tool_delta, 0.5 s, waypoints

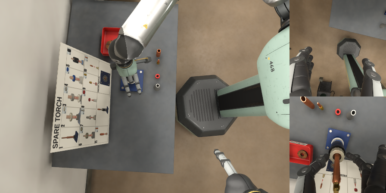R -71 715 208, 1 100 0, 25 0 -97, 44, tips 0 -32 145, 23 101 131, 0 30 147, -23 101 131. L 233 535 -179, 0 100 0, -9 0 100, 126, tips 0 76 145, 23 -74 147, 0 -74 147, -23 -74 147. Base. Camera 880, 0 99 14, 100 0 0

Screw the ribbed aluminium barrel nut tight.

R501499500501500373499t500500500i500501498m500500500r500503498 L500500500500500500500 B500500500
